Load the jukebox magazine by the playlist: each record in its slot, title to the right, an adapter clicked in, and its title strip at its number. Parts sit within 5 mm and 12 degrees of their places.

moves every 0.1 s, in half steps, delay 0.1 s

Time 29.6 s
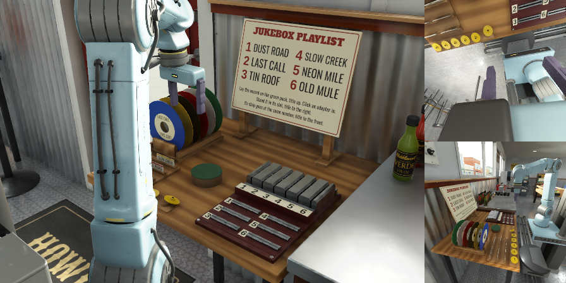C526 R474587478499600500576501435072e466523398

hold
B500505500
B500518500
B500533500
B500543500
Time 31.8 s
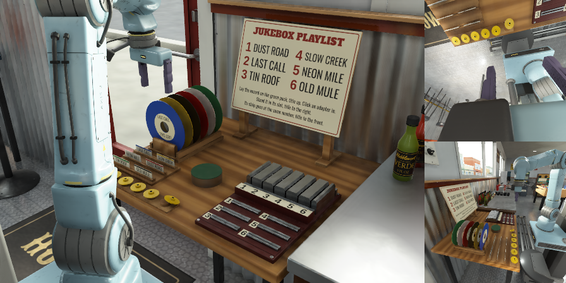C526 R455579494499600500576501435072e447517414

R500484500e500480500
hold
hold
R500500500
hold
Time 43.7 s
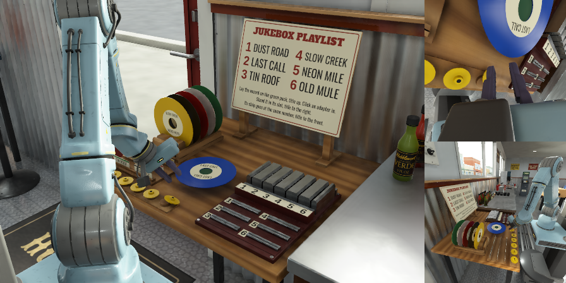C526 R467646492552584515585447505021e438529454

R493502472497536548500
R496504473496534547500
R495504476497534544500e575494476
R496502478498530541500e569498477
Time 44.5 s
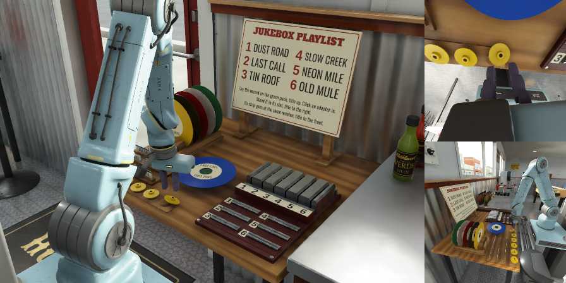C526 R465646483501600500594500465021e467525443

hold
R500502500499500503500
R503504501493502513500
R508506503488502526500
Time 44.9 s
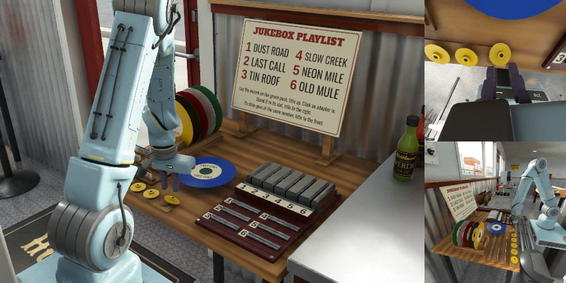C526 R464647483498600499593501465021e469525443

R513508507485504537500
R513508509481506543500
R511506508484506539500
R507506505489504532500
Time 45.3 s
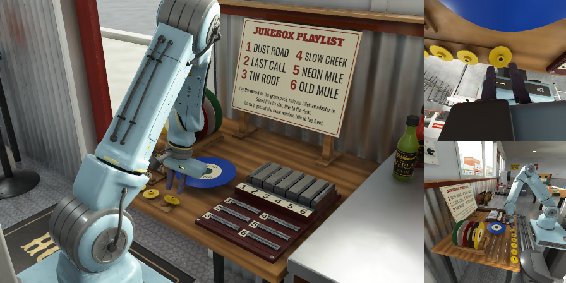C526 R467648485471595488589522460021e487533443

R498514501493502517500
R492524497
R488524495
R493522495
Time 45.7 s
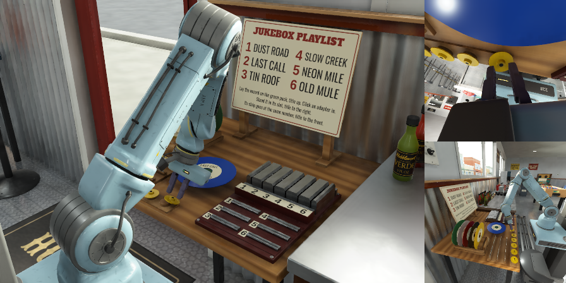C526 R466652484461591484586530458021e497540445

R498516496
R499508498500500500479
hold
hold
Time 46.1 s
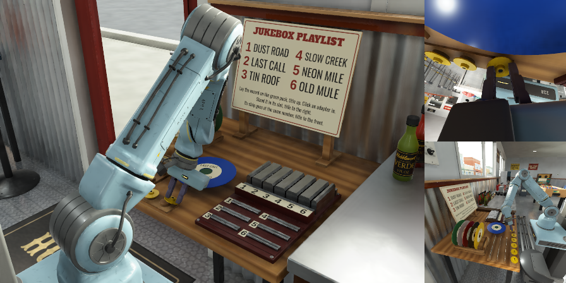C526 R466654484461591484586530457019e497542447

R499502498
hold
hold
hold
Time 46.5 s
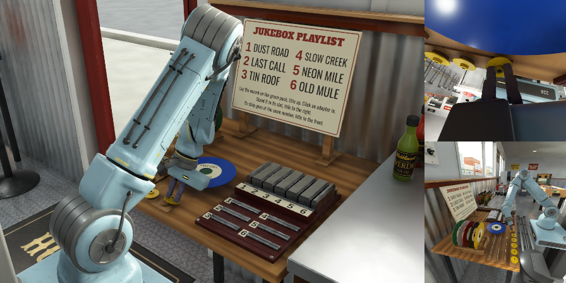C526 R466654484461591484586529457013e498542446

hold
R497472499
R501444502502498499500
R510440511506486495500
R519454524509472491500
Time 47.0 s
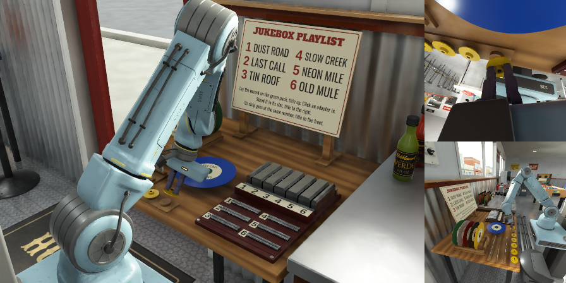C526 R466646484462591485587529460013e495538443

R532478538515458486500
R542496548520444481500
R545504556523438479500
R545504556524438477500
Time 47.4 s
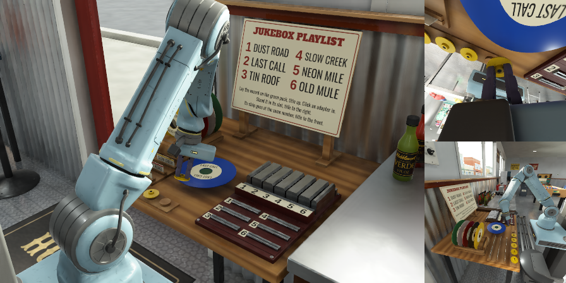C526 R475642495481597487598520502013e491536444

R549504558524438477500
R546506562523442479500e505514515
R545512558517460485500
R537516548509480491500
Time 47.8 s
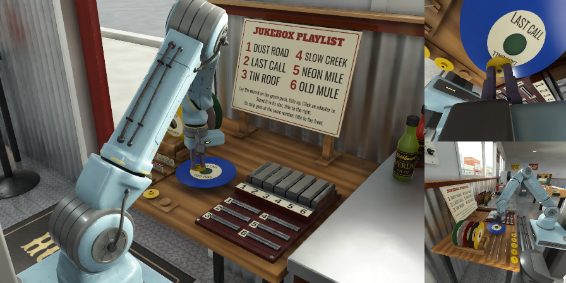C526 R485644507499600498590502543013e492539448

R521512530
R507506510502498499500
hold
hold
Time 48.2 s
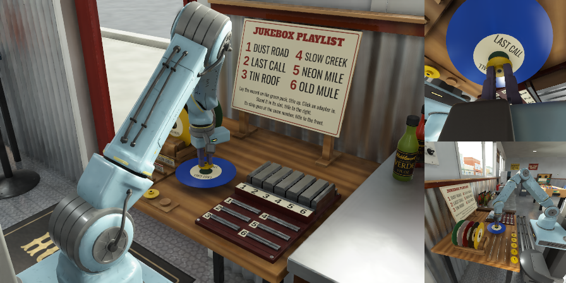C526 R487645511500600500589500546013e493541450

R501514502
R499524503
R499526503
R500520500
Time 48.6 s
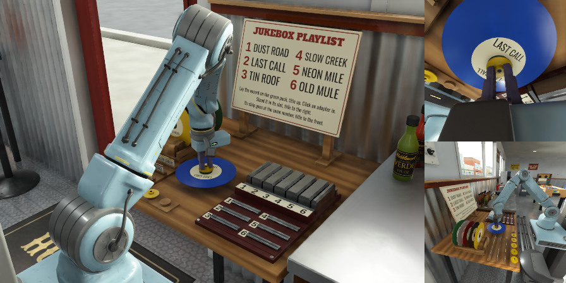C526 R488649512500600500589500546013e493543452

R500520500
R500522500
hold
hold
R500510500
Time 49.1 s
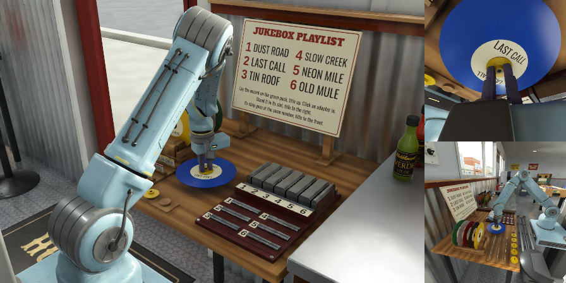C526 R488650512501600501589499546013e493544453

R500496500498502501500
R500492500498514501500
R499490503500530500500
R499494503500548500500
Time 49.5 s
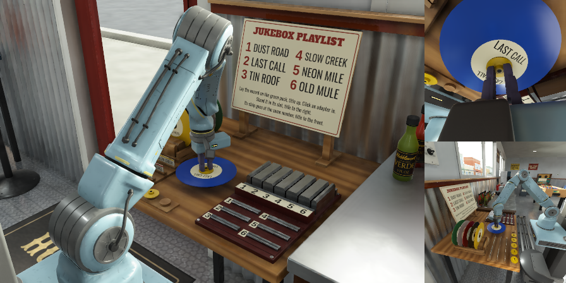C526 R488649512500600500591500542013e493543452

R499498503500562500500
R500500504500566500500
R500498504500564500500
R502498504499552498500
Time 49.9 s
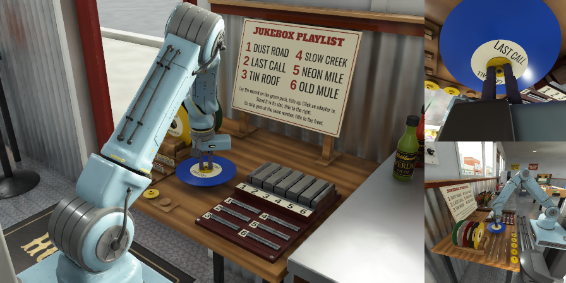C526 R487649512500600500600500499013e489542454

R501498502499538498500
R499500503500520500500
hold
hold
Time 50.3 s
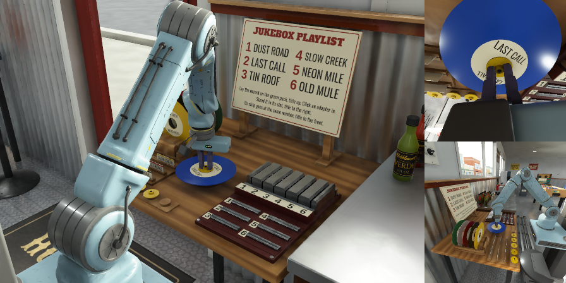C526 R487648513500600500595500470013e485541455

hold
R500506500
R500512500500500500511
R500510500
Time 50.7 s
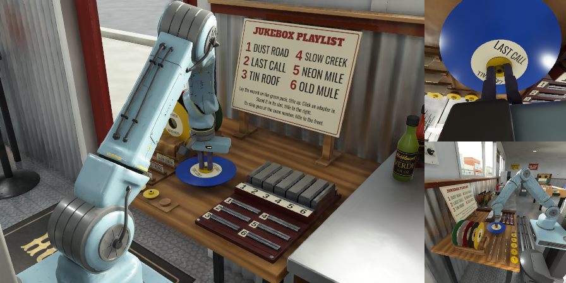C526 R487649513500600500595500470013e486541455

hold
hold
R499498498
R494486496501494493500e487486493
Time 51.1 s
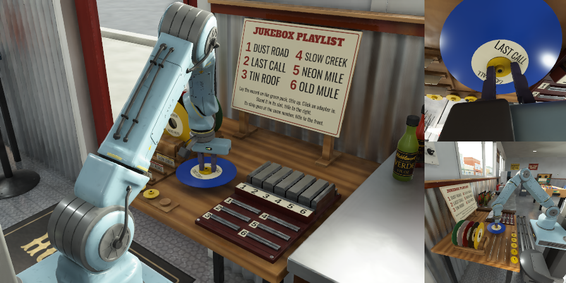C526 R487650513500600500595500470024e486542456

R486474494502486481500e462472492
R475480486503478470500
R469492482504470458500
R468498480504468453500e405476511
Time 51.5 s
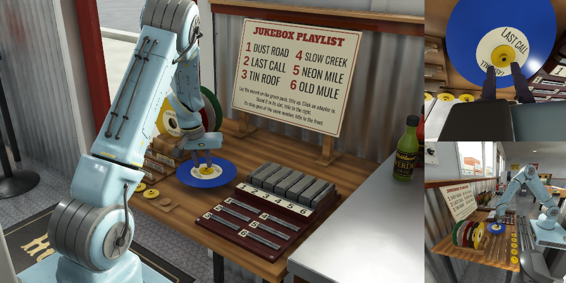C526 R484646511517599503597484482024e478536455

R465498479504468453500e407484511
R467500478502468454500
R463498480504466453500
R465500479504466453500
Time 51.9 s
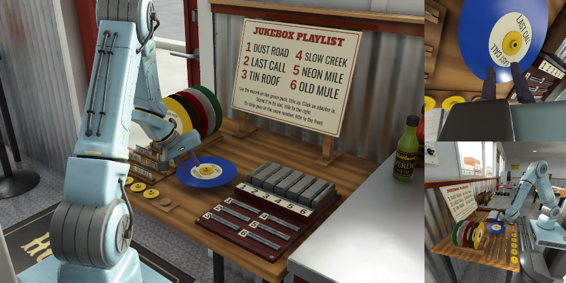C526 R476646506548587513587451504024e456532458

R464500478503466452500
R460502478504464449500
R464508482505466455500
R476520487505478469500
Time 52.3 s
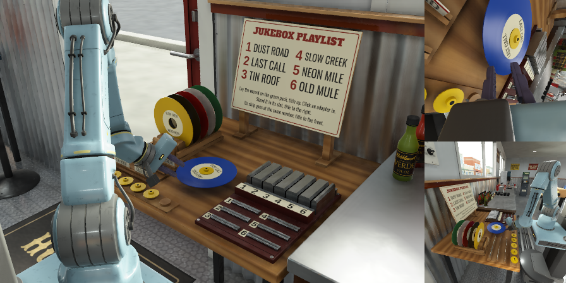C526 R468646501570565532561424523024e436535461

R487522493503488483500
R496512497
hold
hold
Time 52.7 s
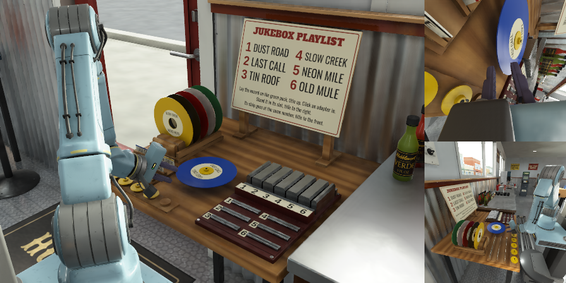C526 R466650500573556538550417526024e427541466

hold
R515512508
R530522516
R533522517
R526516512499500498500
